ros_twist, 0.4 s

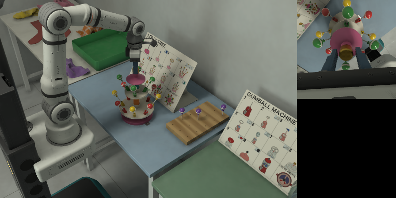R 466 -19 298, -1 0 -100, -62 -79 0, 41. Base. Camera -301 -1086 1191, 48 60 -64, 78 -62 0

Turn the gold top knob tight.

twist: {linear: {x: 0.000, y: 0.000, z: 0.001}, angular: {x: 0.00, y: -0.01, z: 0.73}}
gripper: {position: 0.026}
cmd_vel: {linear: {x: 0.000, y: 0.000}, angular: {z: 0.000}}
